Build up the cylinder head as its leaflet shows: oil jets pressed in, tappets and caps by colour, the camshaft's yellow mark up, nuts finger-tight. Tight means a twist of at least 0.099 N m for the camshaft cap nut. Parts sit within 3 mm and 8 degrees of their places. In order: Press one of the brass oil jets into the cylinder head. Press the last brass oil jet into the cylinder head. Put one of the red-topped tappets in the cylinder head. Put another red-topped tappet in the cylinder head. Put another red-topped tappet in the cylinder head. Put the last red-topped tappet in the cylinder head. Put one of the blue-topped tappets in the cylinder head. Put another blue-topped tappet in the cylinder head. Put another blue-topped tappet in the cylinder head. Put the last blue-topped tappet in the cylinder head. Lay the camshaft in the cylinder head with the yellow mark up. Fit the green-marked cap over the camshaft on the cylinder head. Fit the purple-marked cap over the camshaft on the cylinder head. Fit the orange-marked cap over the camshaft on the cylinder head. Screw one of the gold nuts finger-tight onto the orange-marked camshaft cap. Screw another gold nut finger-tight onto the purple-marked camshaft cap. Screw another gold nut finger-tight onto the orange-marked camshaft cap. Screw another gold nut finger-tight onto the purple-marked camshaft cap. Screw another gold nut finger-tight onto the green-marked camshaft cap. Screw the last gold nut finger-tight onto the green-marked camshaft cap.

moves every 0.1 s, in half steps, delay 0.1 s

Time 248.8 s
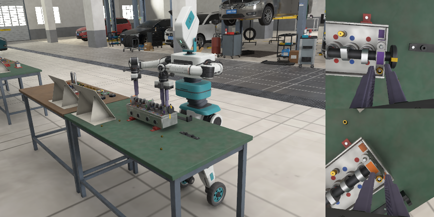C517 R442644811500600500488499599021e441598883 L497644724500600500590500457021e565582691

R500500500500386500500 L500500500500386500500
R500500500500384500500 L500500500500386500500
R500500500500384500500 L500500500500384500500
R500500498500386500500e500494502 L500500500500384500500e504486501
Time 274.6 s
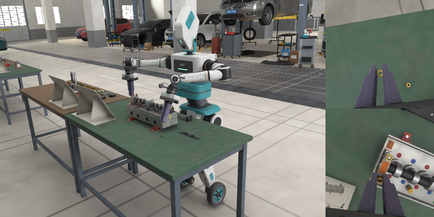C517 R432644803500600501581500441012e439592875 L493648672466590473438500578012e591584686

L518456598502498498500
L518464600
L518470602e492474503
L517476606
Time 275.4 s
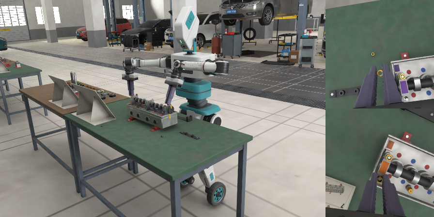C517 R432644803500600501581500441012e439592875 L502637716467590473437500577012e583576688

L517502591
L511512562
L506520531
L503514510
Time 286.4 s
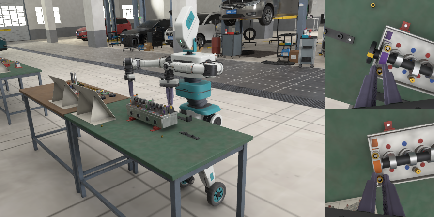C517 R432644803500600500514500401012e439592876 L507644731501600499419501559012e569580690

R500502500500614500500e502494502 L498500498500614500500e502506498
R500502500500614498500 L498500498500614500500
R500502500500616498500 L498500498500616500500
R500502500500616498500 L498500498500616500500e502506498
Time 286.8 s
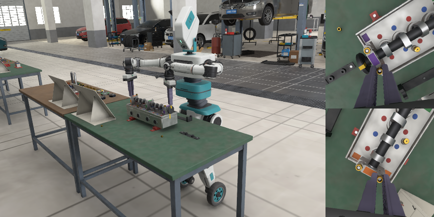C517 R432644803500600499434500425012e439592876 L507644732500600500493500600012e569582690

R500502500500616500500 L498500498500616500500
R500502500500616498500e500492502 L498500498500614500500
R500500500500614498500 L498500498500614500500
R500500500500614498500 L498500498500616502500
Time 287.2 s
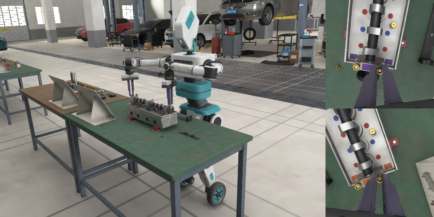C517 R432644803500600499401500513012e439591877 L507644732500600500579500562012e569584690

R500500500500616498500 L498500498500616502500e504502499
R500500500500616500500 L498500498500616500500
R500500500500614500500 L498500498500616500500
R500500500500614498500 L498500498500614502500
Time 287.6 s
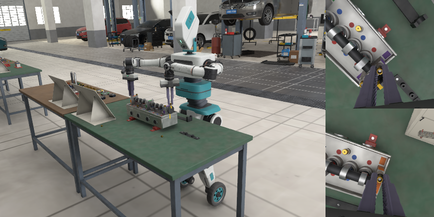C517 R432644803499600499438500578012e439591876 L507644732500600500599500490012e569585690

R500500500500616498500 L498500498500614502500
R500502500500616498500e498492500 L498500498500616502500e498502502
R500502500500616500500 L498500498500616502500
R500502500500616500500 L498500498500616502500
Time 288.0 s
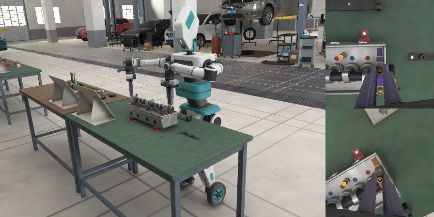C517 R432644803499600500520500598012e439591876 L507644732500600500556500417012e568587690

R500502500500614498500 L498500498500616500500
R500502500500614500500 L498500498500616500500e502502498
R500502500500608500500 L498500498500606500500
R500500500500568500500 L498500498500566500500
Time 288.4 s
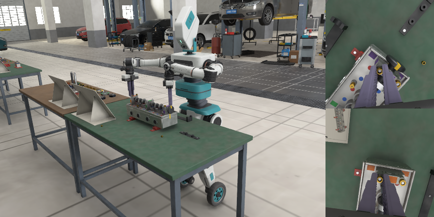C517 R432644803499600501590500544012e439591876 L507644732501600500469500405012e568588690

L498500498500524500500
hold
R500500500500500500500
hold
R500500500500500500510 L498500500500498502510
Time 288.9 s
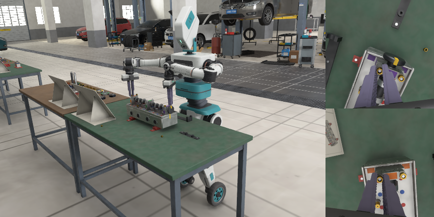C517 R432644803499600501592500540012e439591875 L507644732501600500465500406012e568588690

R500500500500500500509 L498500500500498502509
hold
L498500500500500500500
hold
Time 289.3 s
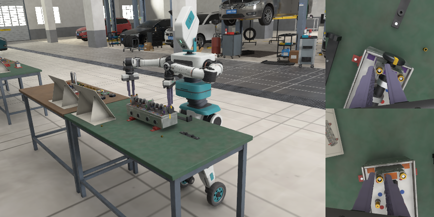C517 R432644803499600501592500540022e439591876 L507644731500600500465500406021e568588690

hold
R498500500500492500500 L500500500500492500500
R498500500500452500500 L500500500500452500500
R500500500500408500500 L500500500500408500500e504492499
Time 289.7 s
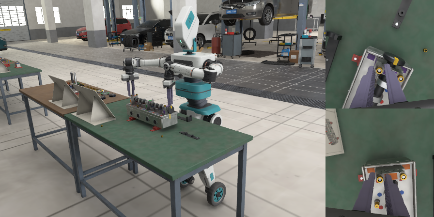C517 R432644803499600501579500562021e439591876 L507644732500600500489500401021e568588690

R500500500500388500500e500496502 L500500500500388500500
R500500500500386500500 L500500498500384500500
R500500500500386500500 L500500500500384500500
R500502500500384500500 L500500500500386500500
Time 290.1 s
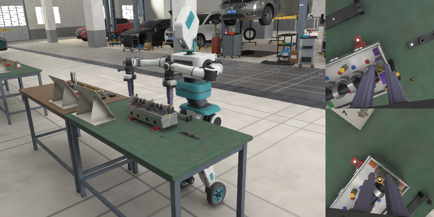C517 R432644803499600500515500599021e439591876 L507644731500600500561500421021e568587690

R500500500500384500500 L500500500500386500500e504492499
R500500500500384500500 L500500500500384500500
R502500500500384500500e500496500 L500500500500384500500
R500500500500386500500 L500500500500386500500
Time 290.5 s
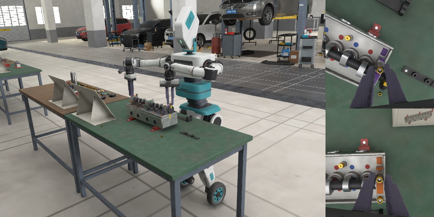C517 R432644803500600499426500567021e439591877 L507644731500600500600500507021e569585690

R500500500500386500500 L500500500500386500500
R500502500500384500500 L500500500500384500500e502488500
R500500500500384502500 L500500500500384500500
R500500500500386502500e500498500 L500500500500384500500
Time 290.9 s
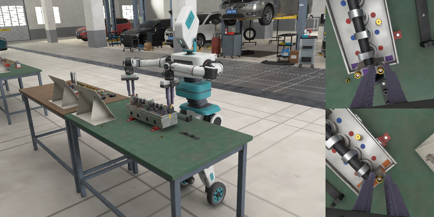C517 R432644803500600499401500486021e439592877 L507644731499600500559501581021e569583690

R500500500500386500500 L502500500500386500500
R500500500500384500500 L500500500500386500500
R500500500500384500500 L500500500500384500500
R500500500500384502500e498496498 L500500500500384500500e500486502
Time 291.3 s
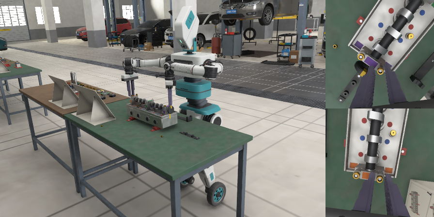C517 R432644803501600500447500415021e439592876 L507644731500600499476501597021e569582690

R500500500500386502500 L500500500500386500500
R500498500500386500500 L500500500502386500500
R500500500500384500500 L500500500502384500500
R500500500500384500500 L500500500500384500500e502490500
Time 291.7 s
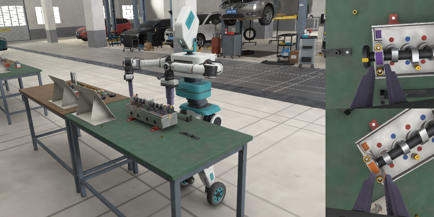C517 R432644803501600500520500402021e439592876 L507644731500600500416500554021e569581690

R500500502500386500500 L500500500500384500500
R500500500500394500479e500496502 L500500500500394500479
R500500500500432500500 L500500500500434500500
R500500500 L500500500500476500500
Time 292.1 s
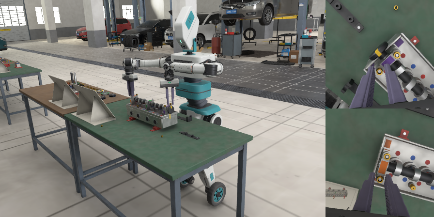C517 R432644803500600501580500440021e439592875 L507644731501600500401501485021e569579690

hold
L500500500
R500500500500500500500
R500500500500508500500 L498500500500508500500
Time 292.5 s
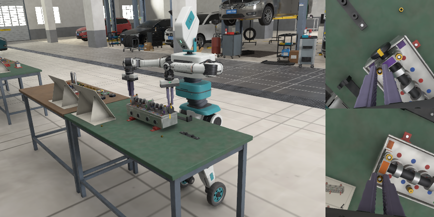C517 R432644803500600501581500441012e439592875 L507644731501600500401501483012e569579690

R500500500500548500500 L498500500500548500500e502500498
R500500500500592500500 L498500500500592500500
R500500500500612500500 L498500500502612500500
R500500500500614500500 L498500500502616500500e502506498
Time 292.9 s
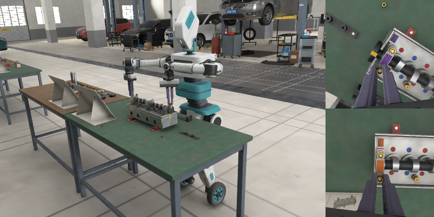C517 R432644803501600500525500403012e439592875 L507644731501600500413500549012e569580690

R500500500500614500500 L500500500500616500500
R500500500500616500500e500494502 L500500500500614500500
R500500500500616500500 L500500500500614500500
R500500500500616500500 L500500498500616500500
